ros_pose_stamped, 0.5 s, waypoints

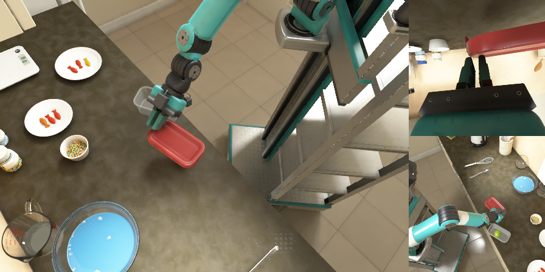R 697 320 1036, 42 66 -63, -85 53 -1, 11. Camera 582 713 1696, -4 -49 -87, -99 -6 8
pose: {position: {x: 0.6974, y: 0.3200, z: 1.0361}, orientation: {x: -0.438, y: 0.788, z: 0.205, w: 0.381}}
gripper: {position: 0.0108}

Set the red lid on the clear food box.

pose: {position: {x: 0.7679, y: 0.2029, z: 1.0374}, orientation: {x: -0.514, y: 0.727, z: 0.283, w: 0.356}}
gripper: {position: 0.0000}
